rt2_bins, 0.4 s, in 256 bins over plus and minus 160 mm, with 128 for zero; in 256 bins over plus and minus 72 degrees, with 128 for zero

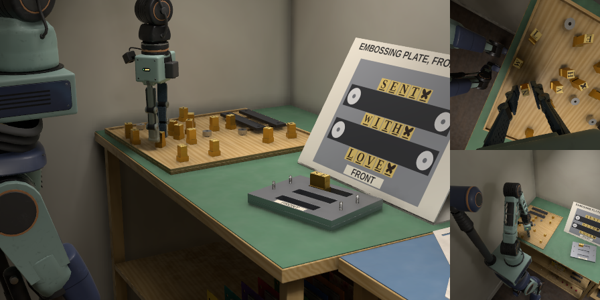R 348 109 47, -1 0 -100, 75 67 -1, 32. Base. Camera -292 -1476 498, 44 85 -28, 89 -46 -2

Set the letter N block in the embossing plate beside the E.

0 128 128 127 128 128 128 255 128 128 128
